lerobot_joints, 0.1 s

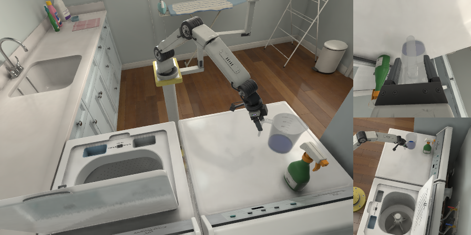R joints -30 48 74 19 38 -41, 640 344 110, 23 35 -91, -84 54 0, 49. Camera 1185 -43 773, -71 4 -70, 15 98 -10
{"j1.pos": -29.6, "j2.pos": 47.6, "j3.pos": 73.9, "j4.pos": 18.8, "j5.pos": 37.8, "j6.pos": -40.7, "grip.pos": 72}

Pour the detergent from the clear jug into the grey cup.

{"j1.pos": -29.9, "j2.pos": 50.3, "j3.pos": 72.1, "j4.pos": 18.9, "j5.pos": 36.8, "j6.pos": -40.6, "grip.pos": 72}
